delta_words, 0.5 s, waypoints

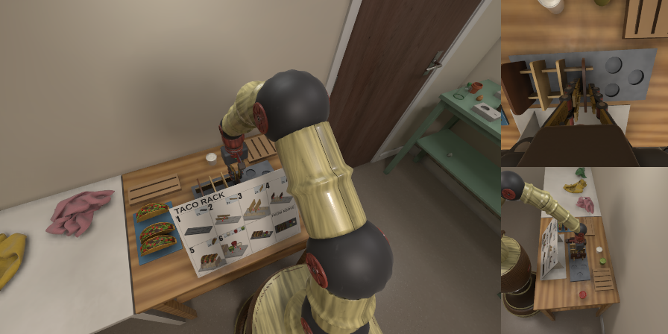R -56 793 542, 1 100 0, 92 0 40, 18. Base. Camera 888, 0 80 60, 100 0 0

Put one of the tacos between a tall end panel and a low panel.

R left 45 up 73 near 18 ccw 12 open 28 B500500500
